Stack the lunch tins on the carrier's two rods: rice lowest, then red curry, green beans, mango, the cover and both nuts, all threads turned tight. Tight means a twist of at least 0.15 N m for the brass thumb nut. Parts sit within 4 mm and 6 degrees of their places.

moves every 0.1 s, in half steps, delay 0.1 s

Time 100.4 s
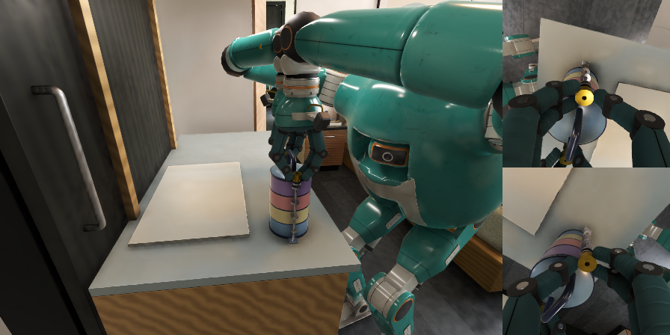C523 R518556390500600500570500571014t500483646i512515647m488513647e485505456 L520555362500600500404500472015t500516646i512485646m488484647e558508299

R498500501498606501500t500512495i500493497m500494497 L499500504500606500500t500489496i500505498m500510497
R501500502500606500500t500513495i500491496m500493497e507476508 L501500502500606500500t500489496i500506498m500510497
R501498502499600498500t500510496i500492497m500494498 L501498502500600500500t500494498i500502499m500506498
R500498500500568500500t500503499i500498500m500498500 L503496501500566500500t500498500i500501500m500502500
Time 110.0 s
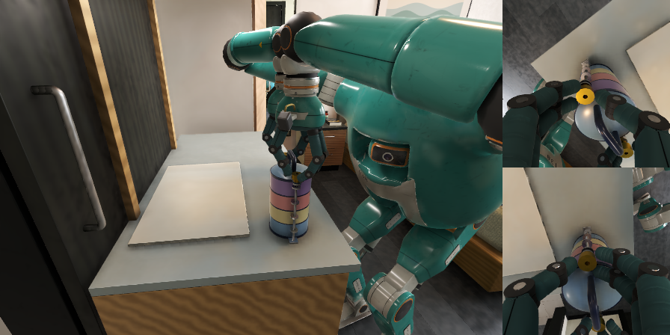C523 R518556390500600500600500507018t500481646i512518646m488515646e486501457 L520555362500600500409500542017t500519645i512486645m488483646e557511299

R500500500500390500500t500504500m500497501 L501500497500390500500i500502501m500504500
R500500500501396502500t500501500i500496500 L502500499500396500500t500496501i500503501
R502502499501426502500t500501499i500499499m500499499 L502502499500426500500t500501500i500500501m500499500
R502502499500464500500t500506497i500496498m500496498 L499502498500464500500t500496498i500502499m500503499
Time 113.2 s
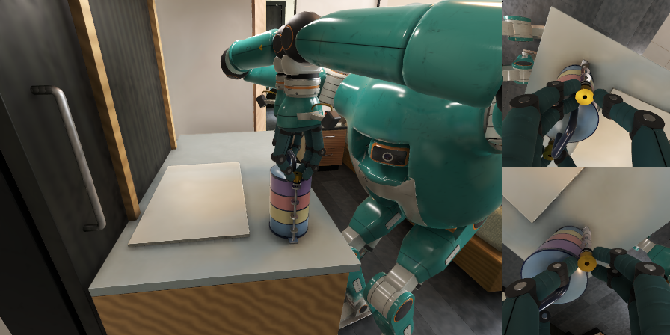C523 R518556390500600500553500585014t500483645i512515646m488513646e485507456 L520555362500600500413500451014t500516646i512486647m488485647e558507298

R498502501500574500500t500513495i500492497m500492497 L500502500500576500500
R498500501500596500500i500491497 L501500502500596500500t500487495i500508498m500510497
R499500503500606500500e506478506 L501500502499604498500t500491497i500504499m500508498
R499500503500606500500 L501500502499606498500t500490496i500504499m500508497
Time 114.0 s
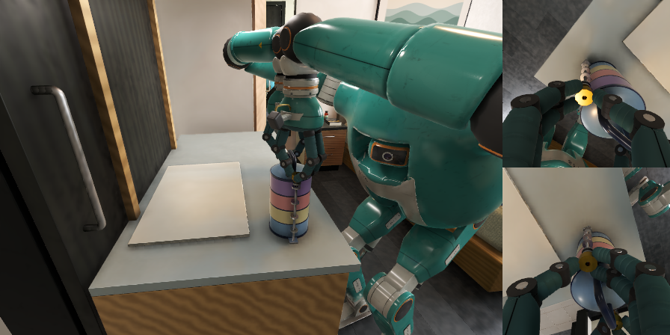C523 R517557390500600500595500469011t500485645i512515646m488512646e487500458 L519555362500600500432500573011t500515645i512488646m488485646e556513299

R502496499500494500500t500498500i500502500m500502500 L502498499500496500500t500502500i500498500m500498500
R502498499500468500500t500497500i500503500m500503500 L500498500500468500500t500503500i500496500m500496500
R502500499500434500500 L500500500500434500500t500503500i500496500m500496500e508480497
R500500500500406500500i500501500 L499500498500406500500m500497500
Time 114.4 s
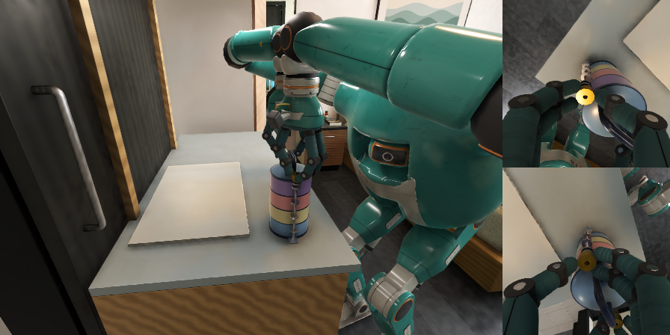C523 R518556390500600500596500473016t500482645i512517646m488514646e487499458 L520555362500600500429500571016t500518646i512486646m488484647e556513299

R502500499500394500500 L501500497500392500500i500497500
R502502499502392499500t500503501i500497501m500498501e494524489 L501502497500390500500t500495500i500503501m500504500
R502502499502392499500t500504501m500497501 L499500498498392501500t500494500m500505500
R500500500501396502500t500504500i500496500e495516498 L500498500500398500500t500494500
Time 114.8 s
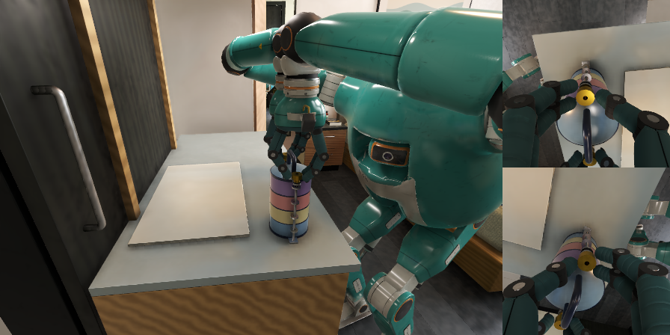C523 R518556390500600500584500554017t500482646i512517646m488515646e486504457 L520555362500600500400500493018t500518646i512484647m488482647e558509299

R500500500500426500500t500501500i500498500m500500501 L502500499501426502500t500499500i500504500m500505500
R502502499500464500500t500505497i500496498m500497498 L502502499500462500500t500494498i500503499m500503499
R500502500500508500500t500510495i500493497m500493496 L500502500500508500500t500489495i500507497m500507497
R500502500500544500500t500512495i500492497m500492496 L500502500500544500500t500485493i500508496m500509496
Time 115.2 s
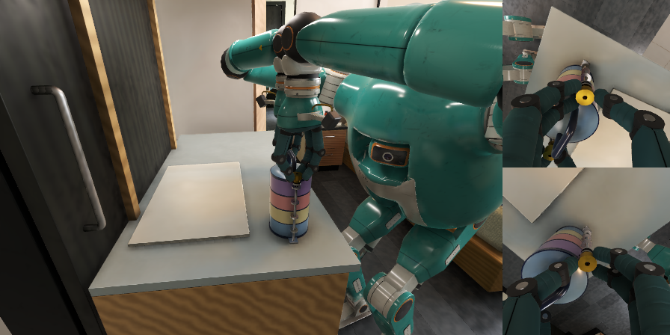C523 R518557390500600500553500585014t500484646i512515647m488513647e485507456 L520555362500600500413500451013t500516646i512487647m488485647e558507298

R500500500500576500500t500509497i500494498m500494498e504482505 L500500500500576500500i500509496e498508501
R498498501500596500500 L501500502500596500500m500510497
R498498501498604501500 L501500502500606500500
R498500501498606501500e506480506 L501500502500606500500m500510496
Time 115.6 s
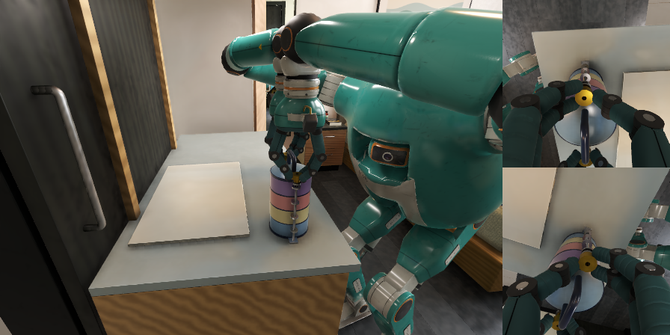C523 R518557390500600500591500541012t500485645i512515646m488512646e485504456 L519555362500600500400500508011t500515645i512488646m488485646e558509298

R501500502500606500500t500509497i500493498m500494498 L501500502500606500500
R501500502500600500500t500507497i500494498m500495498e508478504 L501498502500600500500t500490496i500506498m500507497
R500498500500568500500t500503499i500498499m500498499 L503498501500568500500t500496499i500502500m500502500
R500496500500528500500t500499500i500501500m500501500 L502496499498528501500t500501500i500499500m500499500
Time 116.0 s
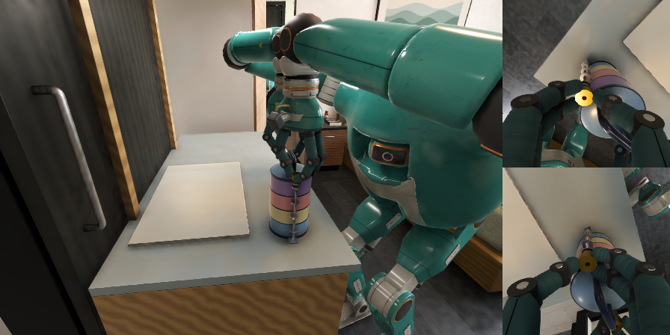C523 R518557390500600500595500469012t500485645i512515646m488512646e487500458 L519555362500600501432500573011t500515645i512488646m488485646e556513299

R500496500500494500500t500498500i500503500m500503500 L502496499500494500500t500502500i500498500m500498500
R502498499500468500500t500497500i500504500m500504500 L502498499500468500500t500503500i500497500m500497500
R502500499500434500500 L500498500500434500500t500503500i500496500m500496500
R502500499500406500500i500501500e495516498 L499500498500406500500t500502499m500497500e506480498
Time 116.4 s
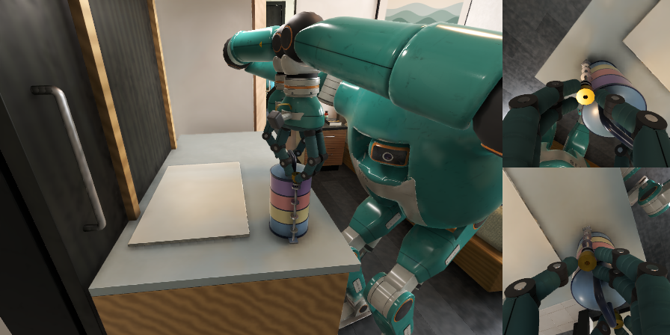C523 R518556390500600500596500473017t500482646i512517646m488515646e487500458 L520555362500600500429500570016t500518646i512486646m488484646e556513299

R502502499500394500500 L499500498500394500500
R502500499500392500500t500504500i500497500m500497501 L501500497500392500500t500494499i500504500m500505500
R500500500502390499500t500505500i500496500e495520491 L502500499500390500500t500495500m500505500
R500500500503396501500t500505500i500496500m500496500 L502502499500396500500
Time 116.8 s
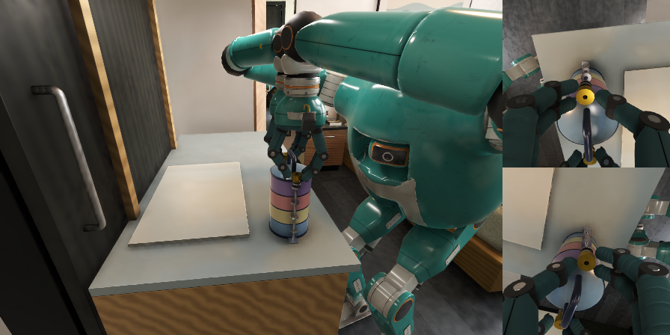C523 R518556390500600500589500546019t500481646i512518646m488516646e485504457 L520555362500600500400500503020t500519645i512483646m488481647e558509299

R502502499500426500500t500499500i500496500m500497500 L502502499500426500500t500501500i500500501
R502502499500464500500t500503499i500499500m500497499 L499502498500464500500t500495498i500503499m500503499
R500502500500508500500t500508497i500496499m500494498e503492501 L500502500500508500500t500490496i500506498m500507498
R500502500500544500500t500514495i500493497m500492497 L500502500500544500500i500506497m500506497
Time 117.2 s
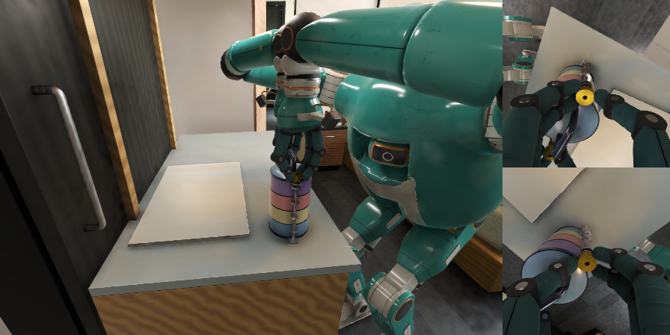C523 R518556390500600500553500585014t500483646i512515647m488513647e485507456 L520555362500600500413500452014t500516645i512486647m488485647e558507298

R500502500500576500500t500514494i500491496m500491496 L498500501500576500500i500507498m500507498e496508501
R498500501500596500500t500514494i500490496m500491496 L499500503500596500500t500491497m500507498
R498500501498604501500i500491497m500492497e505480509 L501500502500604500500i500505498m500507498
R498500501498606501500 L501500502500606500500t500490496i500506497m500508497
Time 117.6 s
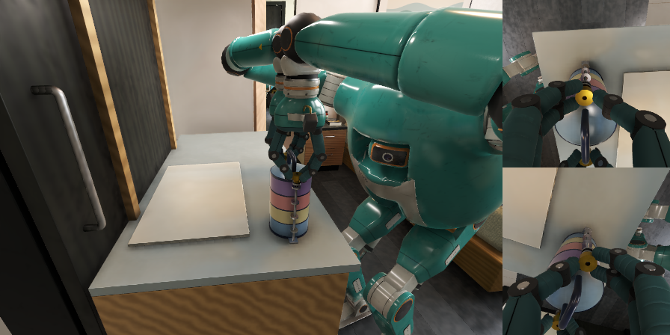C523 R518557390500600500591500541011t500485645i512515646m488511646e485504456 L520555362500600500400500508011t500515645i512488646m488485646e558509299

R501500502500606500500 L501500502500606500500
R501500502499600498500t500510496i500493498m500494498e507478508 L501500502500600500500t500491497i500505498m500506498
R501498502500568500500t500503499i500498499m500498499 L501498502500568500500t500497499i500502500m500502500
R502496499500532500500t500499500i500501500m500501500 L501496502500532500500t500501500i500499500m500499500
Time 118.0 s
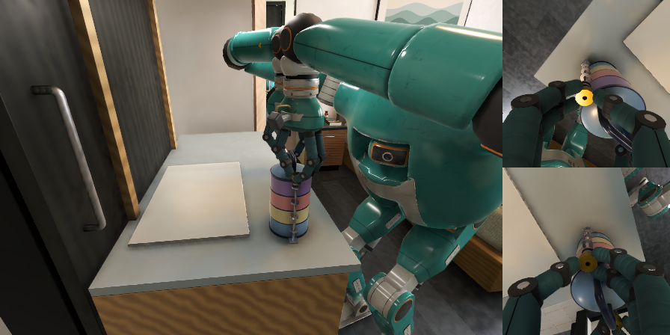C523 R517557390500600500595500469011t500485645i512515646m488512646e487500458 L519555362500600500432500573011t500515645i512488646m488486646e556513299

Rt500498500i500502500m500502500 L500498500500510500500t500502500i500498500m500498500
R500498500t500497500i500504500m500503500 Lt500503500i500497500m500497500
Rm500504500 Lt500503500i500497500m500497500
Ri500502500 Li500497500m500497500
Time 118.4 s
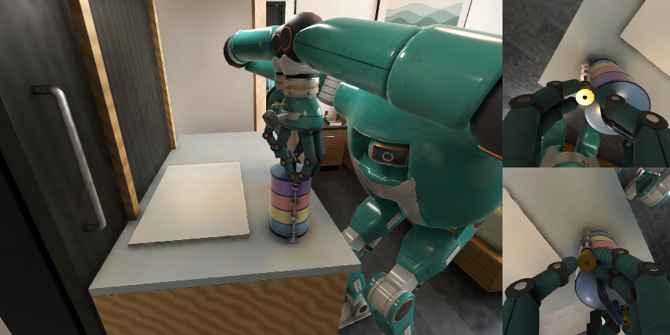C523 R518556390500600500592500461017t500482646i512517646m488514646e487499458 L519555362500600500438500579017t500518645i512485646m488483647e556513299

R500500500500498500500t500499500m500504500 L500498500500498500500t500501500i500497500
R500500500500484500500t500499500 L500500500500484500500i500497500
R500500500500466500500 L502500499500464500500
R500502500500434500500 L502500499500434500500t500501500i500498500
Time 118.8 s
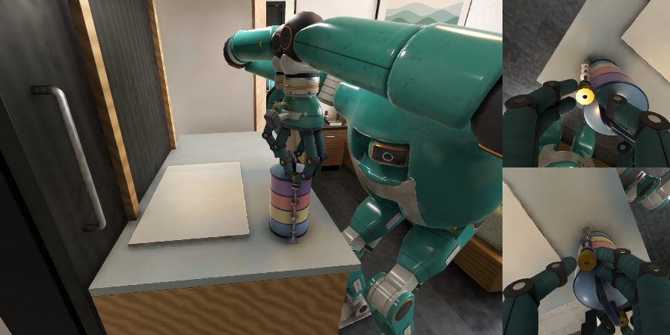C523 R518556390500600500595500469021t500480646i512519646m488518646e487499458 L520555362500600500432500573021t500520645i512482646m488481647e556513299

R502502499500406500500i500501500m500501500e494516496 L499500498500408500500e508480499
R502502499500394500500 L499502498500394500500
R502500499501392502500t500505499i500497500m500497500 L501500497500390500500t500496500i500504500m500505500
R502500499501392502500t500506499i500496500m500496500e495520491 L501500497500392500500t500495500
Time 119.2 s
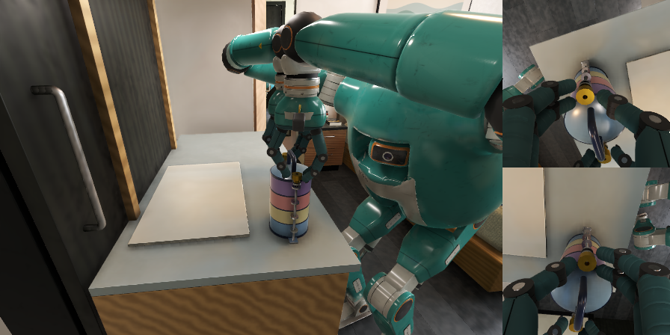C523 R518557390500600500593500537022t500480646i512519646m488519646e486503457 L520555362500600500401500513023t500521645i512481646m488481647e557510299

R502500499500396500500t500506500 L502500499500396500500t500495500i500505500m500505500
R502500499500426500500t500499500i500496500m500496500 L502502499500426500500t500495500i500505500m500505500
R500502500500464500500t500501500i500499500m500501500 L500502500498464501500t500497499i500501500m500503499
R500502500500508500500t500506498i500497499m500497499e502496499 L500502500500508500500t500492497i500504499m500506498
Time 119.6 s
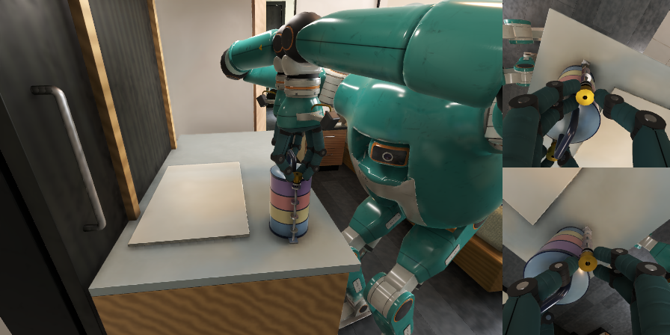C523 R518556390500600500553500585015t500483646i512516647m488515646e485507456 L520555362500600500412500452014t500517646i512486647m488485647e558507298

R500502500500544500500t500511496i500494498m500494498e504484505 L500502500500544500500t500488495i500506497m500510496
R500500500500576500500t500514495i500491497m500491497 L500500500500576500500t500487494i500508496e496508501
R500500500500596500500 L501500502499596498500t500487495i500508497m500511496
R500500500499604498500t500513495i500490497 L501500502499604498500m500511496
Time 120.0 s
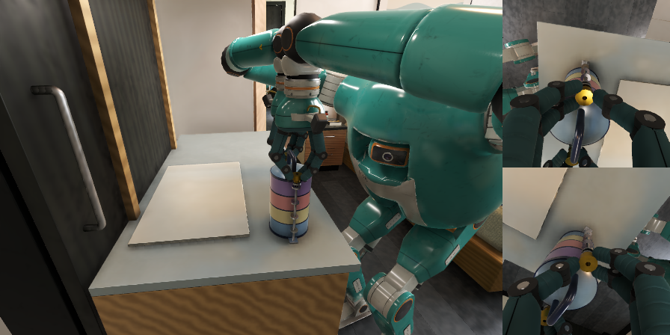C523 R518557390500600500582500558011t500485645i512515646m488513646e485505456 L520555362500600500401500489011t500515645i512488645m488485647e558508298

R499500503499606498500 L501500502500606500500t500487495
R501500502500606500500e507476508 L501500502500606500500i500506498
R501500502500600500500t500510496i500492497m500495498 L501500502500600500500t500490496i500505498m500508497
R501498502500566500500t500503499i500498499m500498500 L503498501500566500500t500497499i500502499m500503499
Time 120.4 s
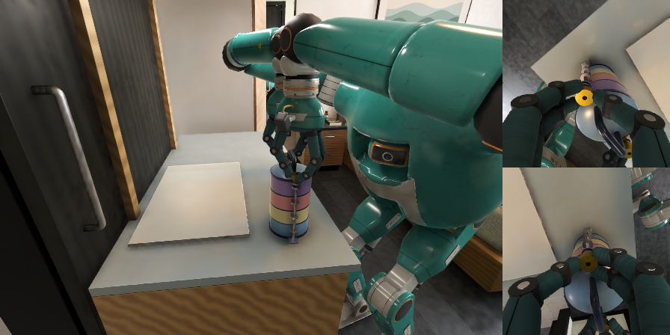C523 R517557390500600500599500483011t500486645i512515646m488512646e486501457 L519555362500600500422500562011t500515645i512488646m488486647e556512299

R502496499500528500500t500499500i500501500m500501500 L503496501500528500500t500501500i500499500m500499500
R502496499500494500500t500498500i500502500m500502500 L502496499500496500500t500502500i500498500m500498500e504492499
R502498499500468500500t500497500i500503500m500503500 L500498500500468500500t500503500i500497500m500496500e504488499
R502500499500434500500i500504500m500504500 L500498500500434500500i500497500
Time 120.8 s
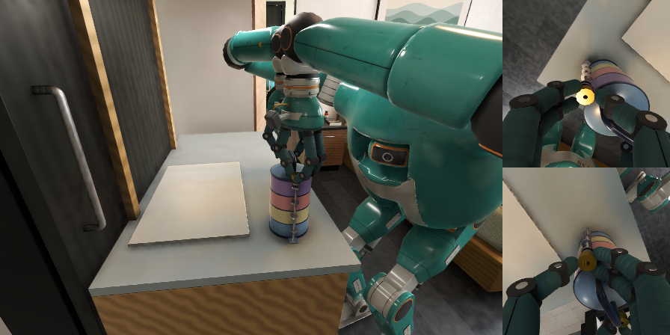C523 R518556390500600500595500469015t500483646i512516647m488514646e487500458 L520555362500600500432500573015t500518646i512487646m488484647e556513299

R501500497500406500500t500498499i500502500 L499500498500406500500t500502500i500497500m500497500
R500502500500394500500e495518498 L501502497500394500500
R500500500500392500500t500505500i500496500m500497501 L499500498501392502500t500495500i500503501m500505500e509480497
R502500499500390500500t500504500i500495500 L502500499501390502500i500503501
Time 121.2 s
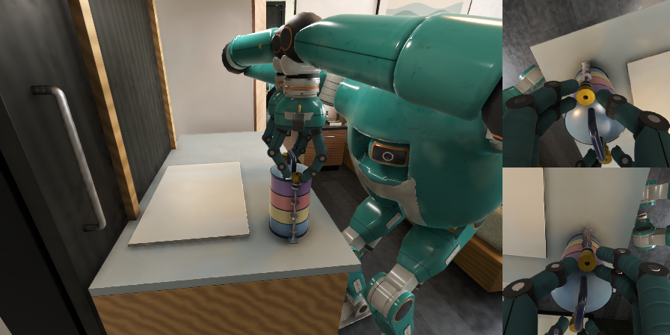C523 R518557390500600500593500537020t500481645i512519647m488517646e486503457 L520555362500600500401500513020t500520646i512484646m488481647e557510299

R502500499501396502500t500504500i500495500 L502500499500396500500t500494500m500506500
R502502499500428500500t500499500i500495500m500496500 L501502497499426498500t500497499m500502499
R500502500500464500500t500505498i500497498m500497498 L499502498500464500500t500492497i500504498m500504498
R500502500500508500500t500510496i500494497m500494497 L500502500500508500500t500491496i500506497m500506497
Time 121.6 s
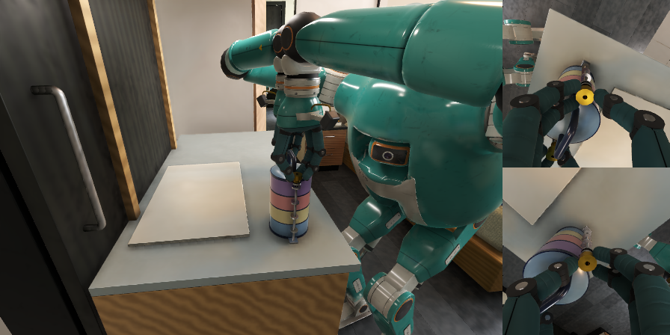C523 R518556390500600500556500583015t500483646i512516647m488514647e485507456 L520555362500600500411500454014t500517646i512486647m488485647e558507299

R500502500500544500500t500515494i500491496m500492496 L500502500500544500500t500493497i500505498
R498500501500576500500t500513495e505482507 L500500500500576500500t500492496i500504498
R498500501500596500500 L501500502500596500500m500506498e496510501
R500500500500604500500t500510496i500493497m500495498 L501500502500604500500
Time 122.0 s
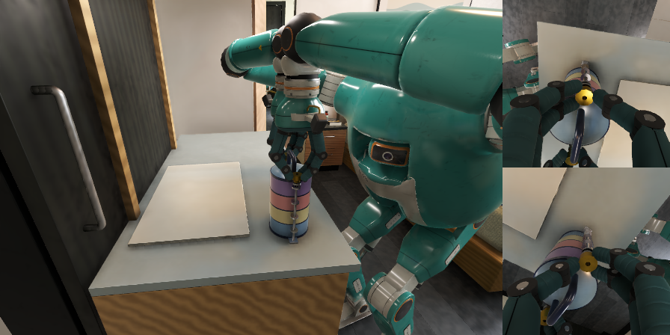C523 R518557390500600500582500558011t500485645i512515646m488512646e485506456 L520555362500600500401500489012t500515645i512488646m488485646e558509298

R501500502500606500500t500511496i500492497m500494498e505478509 L501498502500606500500t500491496m500507497
R501500502498606501500t500510496m500495498 L501500502500606500500t500489496i500505498m500508497
R501500502498600501500t500508497i500494498m500496499 L501500502500600500500t500492497i500504499m500506498
R500498500500566500500t500503499i500498500m500499500e506482504 L501498502500568500500t500497499i500501499m500502499
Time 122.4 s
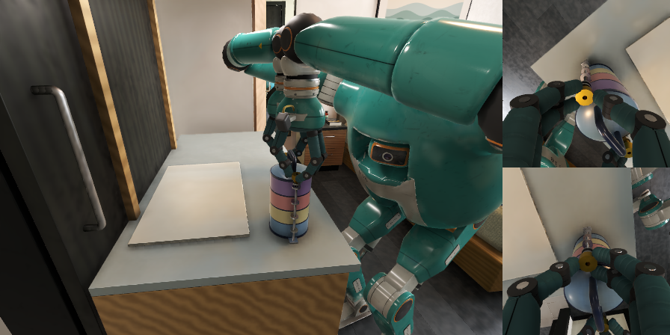C523 R518557390500600500600500492011t500485645i512515646m488512645e486501457 L519555362500600500416500555011t500515645i512488645m488486646e557512299

R500496500500528500500t500499500i500501500m500501500 L502496499500528500500t500501500i500499500m500499500
R502496499500494500500t500498500i500502500m500502500 L502496499500494500500t500503500i500498500m500498500
R502498499500468500500t500497500i500503500m500503500 L502498499500468500500t500503500i500497500m500497500
R502500499500434500500 L500500500500434500500m500497500
